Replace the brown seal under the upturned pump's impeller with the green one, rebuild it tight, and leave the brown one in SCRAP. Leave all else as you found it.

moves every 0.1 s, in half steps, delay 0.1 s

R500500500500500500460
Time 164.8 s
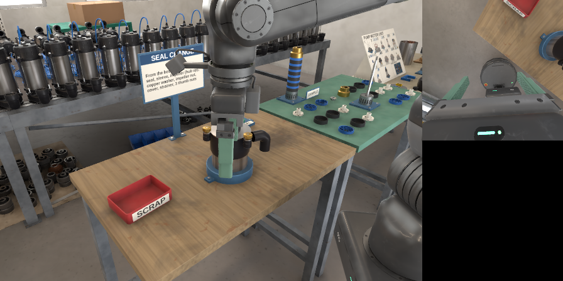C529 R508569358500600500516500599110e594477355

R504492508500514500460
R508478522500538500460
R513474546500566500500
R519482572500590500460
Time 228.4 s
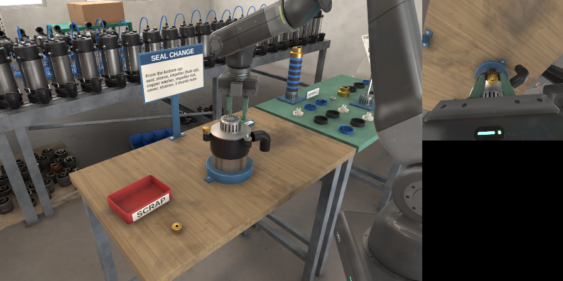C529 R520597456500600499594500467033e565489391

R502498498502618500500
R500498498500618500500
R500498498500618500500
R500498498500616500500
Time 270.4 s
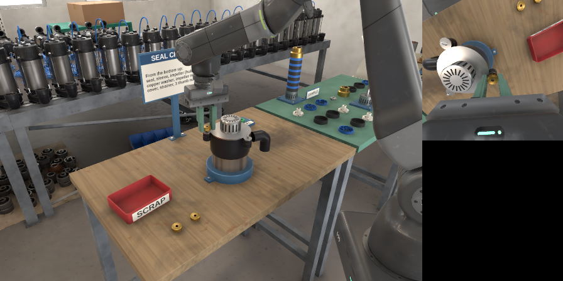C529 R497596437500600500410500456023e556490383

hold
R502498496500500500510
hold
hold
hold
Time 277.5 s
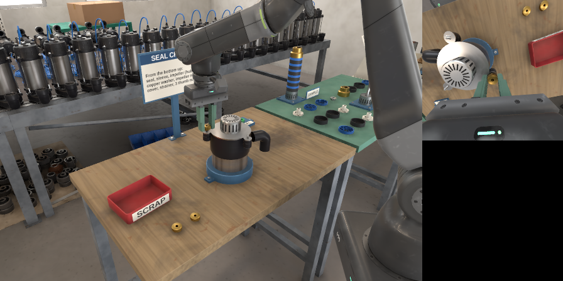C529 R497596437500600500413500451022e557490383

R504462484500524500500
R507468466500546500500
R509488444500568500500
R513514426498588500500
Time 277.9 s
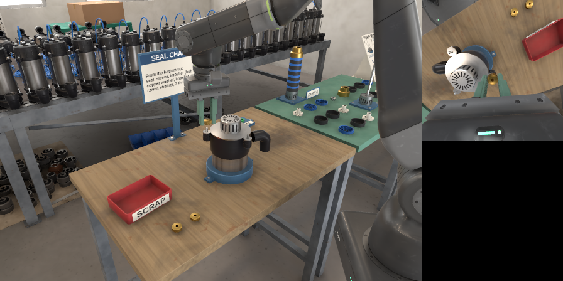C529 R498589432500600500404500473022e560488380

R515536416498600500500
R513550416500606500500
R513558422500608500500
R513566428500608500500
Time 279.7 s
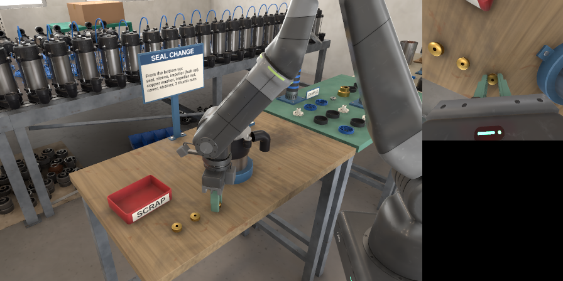C529 R503633398500600500525500597022e543495371

R502500500500500500540
R502500500500500500539
hold
hold
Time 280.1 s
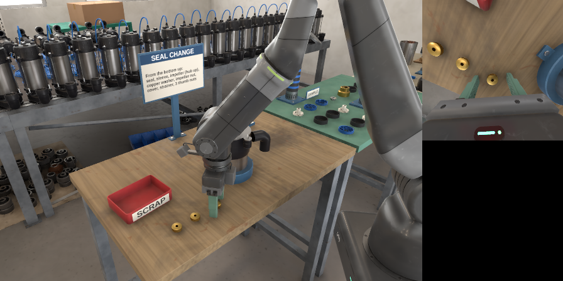C529 R503633398500600500525500597062e543495371

hold
R502494500
R502476500500498500500
R502454500500496500500
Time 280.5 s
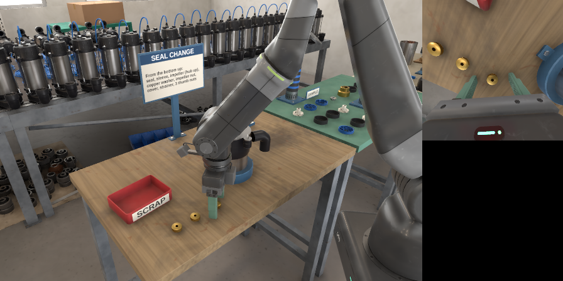C529 R503633398500600500525500597071e543495371

R502422502500492500500
R504398508500486500500
R506382518500482500500
R510376530500480500500
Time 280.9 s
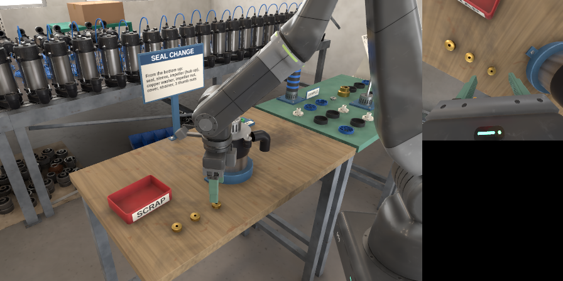C529 R504618399500600500519500598071e555488369

R513380546500480500500
R517388560500482500500
R523404578500482498500
R526422594500480498500
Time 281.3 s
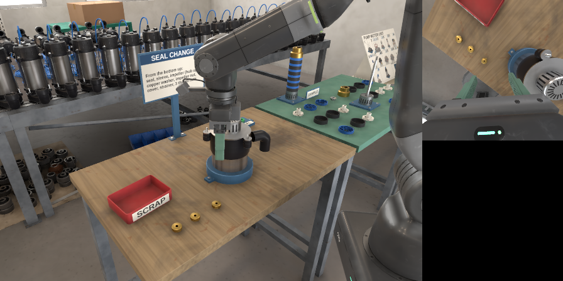C529 R506592408499600500504500600071e571482368

R530452609500480500500
R530480613502482500500
R526514594502484500500
R519542566502488500500
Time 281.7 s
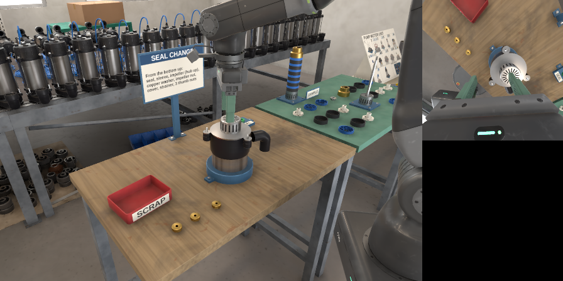C529 R512581430500600499490500600071e573482374

R509556534502492500500
R504556510
R502546498
R502530496
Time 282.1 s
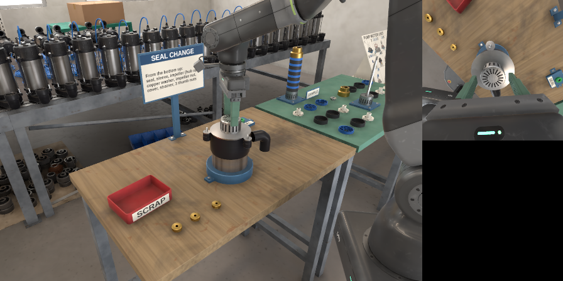C529 R514591440500600500483500599071e568485381

R500514498500500500500
hold
hold
hold
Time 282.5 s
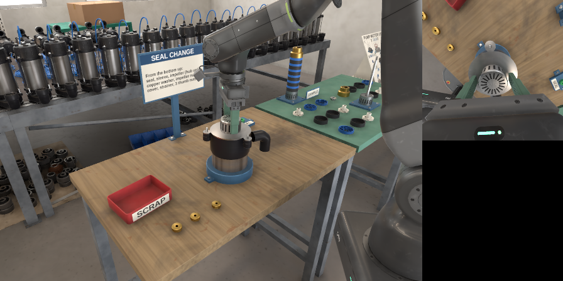C529 R514596440500600500483500599071e566486382

R502498498500500500494
hold
hold
R502500498500500500494
hold
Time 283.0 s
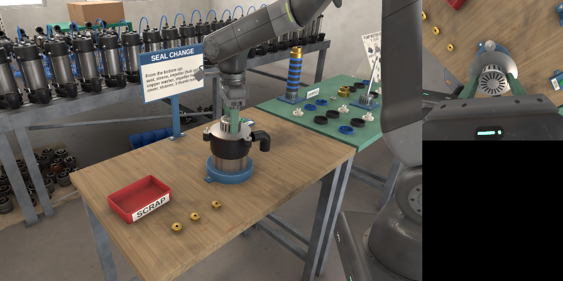C529 R514596440500600500483500599065e566486382

R500498498500500500494
R500498498
hold
R502490498
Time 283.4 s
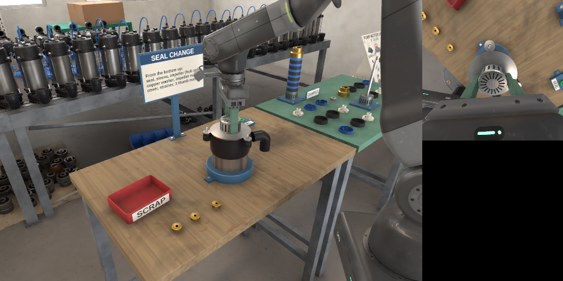C529 R514596440500600500483500599058e566486382

R502474498500500500494
R502458498500502500500
R504450502500506500500
R514448516500512500500
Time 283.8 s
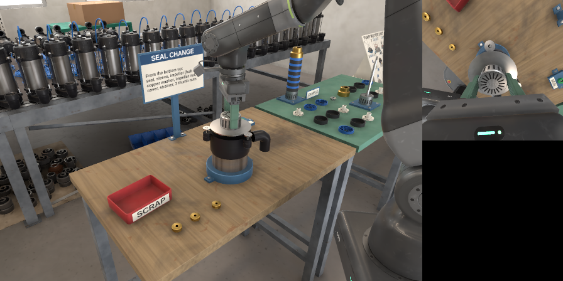C529 R514591440500600500484500599058e568485381

R529450538500522500500
R545458563500534500500
R559470583500542500500
R566486595502544500500
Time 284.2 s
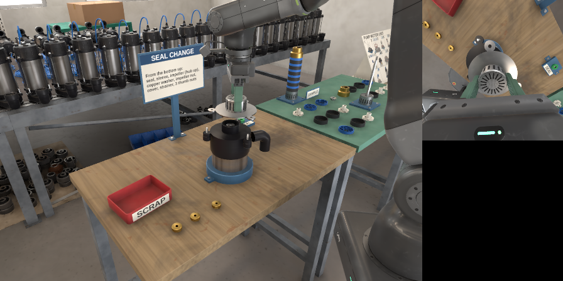C529 R520581448500600499500501600058e572484382

R568500599502546500500
R566520593500546500500
R561542587500546498500
R551566573502546498500
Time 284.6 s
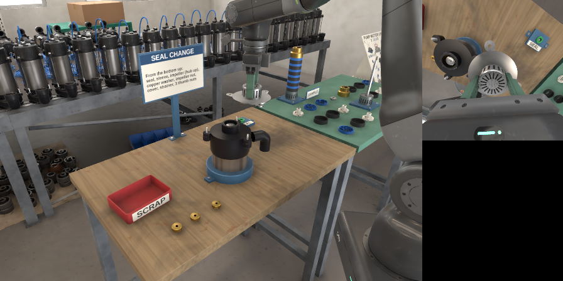C529 R534582469499600499533501594058e573487393

R539590555502546500500
R527606536502546500500
R518614522500546500500
R512614512500544500500
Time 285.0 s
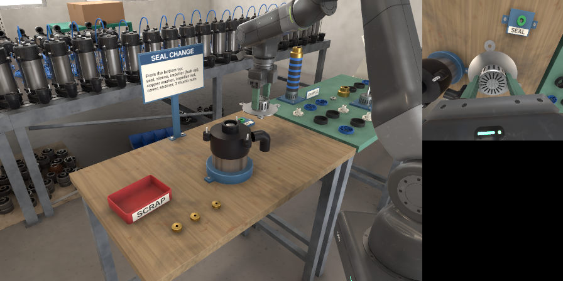C529 R543600482500600500564500577058e571494407

R506608506502542500500
R504592500502532500500
R502568498500520500500
R502544498500510500500
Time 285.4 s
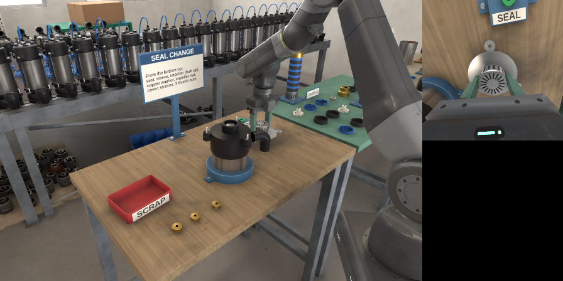C529 R544623484500600500583500555058e565503417

R500528498
R500514496
R500504498
hold
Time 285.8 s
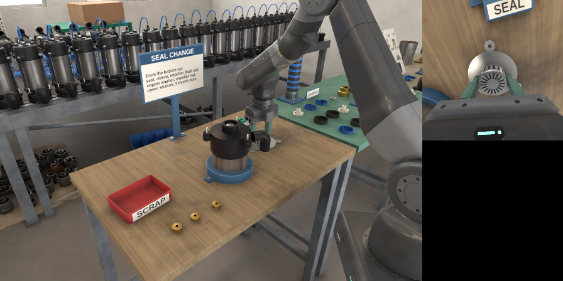C529 R544631484500600500586500551058e563507421

hold
R500498498
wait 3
R502498498500500500510
hold
hold
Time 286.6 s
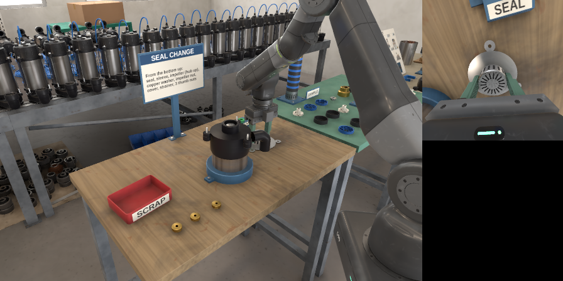C529 R544631484500600500586500551058e563507421

hold
R500492500
R500472500
R500450496500494500500
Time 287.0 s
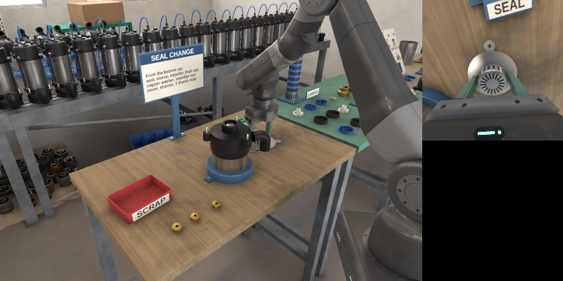C529 R544630484500600500586500551068e563507420

R500426490500482500500
R496410480500466500500
R491398458500452500500
R485396432500444500500
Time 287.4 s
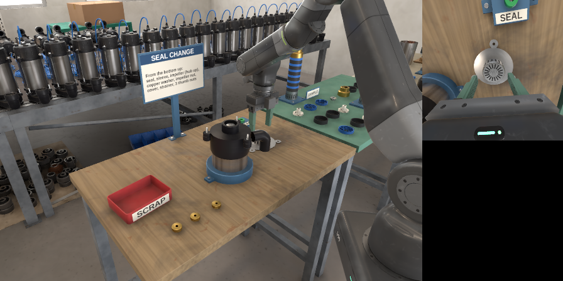C529 R544616482500600500578500562068e567500413

R477404414500442500500
R468418403500442500500
R454432399500442500500
R440444399498442500500
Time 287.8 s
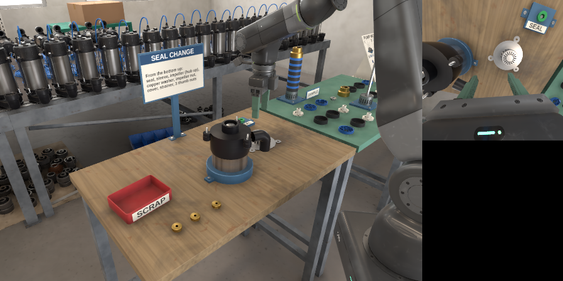C529 R539596465500600500545500589068e573488394

R424458405498442500500
R417476417500444500500
R421498437500452500500
R437520457498464500500
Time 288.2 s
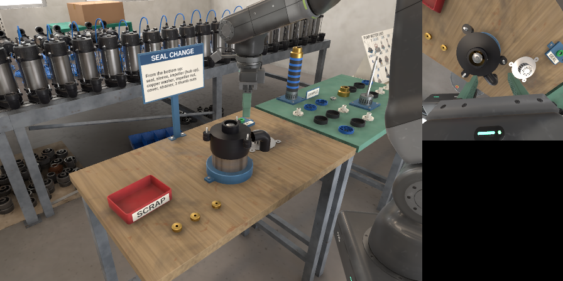C529 R524587445500600501504499600068e573483381

R462540477498476502500
R484546492500488502500
R496538498500496502500
R500526498
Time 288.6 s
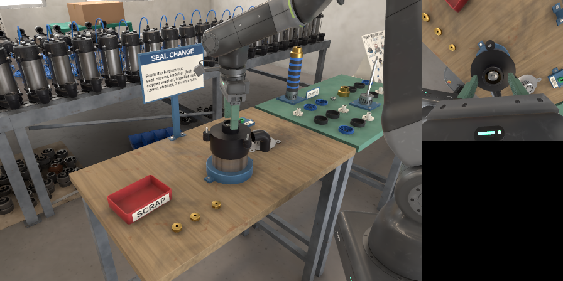C529 R514594440500600500484500599068e567485382

R504512498500500500500
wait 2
R500498498500500500460
R500498498500500500460
R502498498500500500460
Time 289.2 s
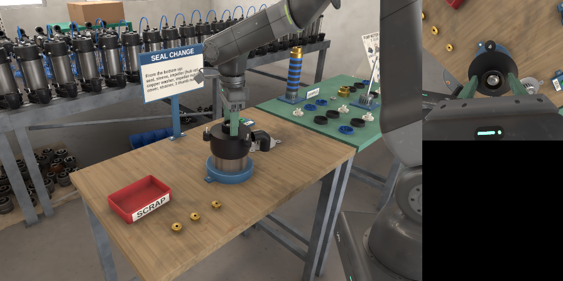C529 R514597440500600500484500599068e566486383

hold
R502498498500500500460
R502498498500500500490
R502498498500500500490
R502484498500500500490
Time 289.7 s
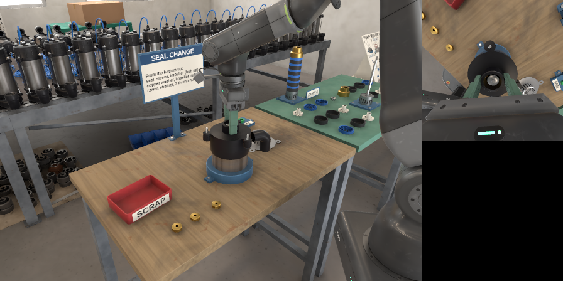C529 R514597440500600500484500599050e566486383

R502468498
R502450498500502500500
R506436498500506500500
R526434504500518500500
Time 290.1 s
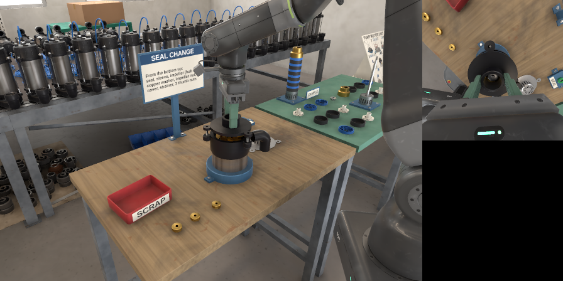C529 R514591440500600500485500599050e568485381

R554440513500528502500
R586456521500538502500
R610472526502546500500
R624490530500550498500
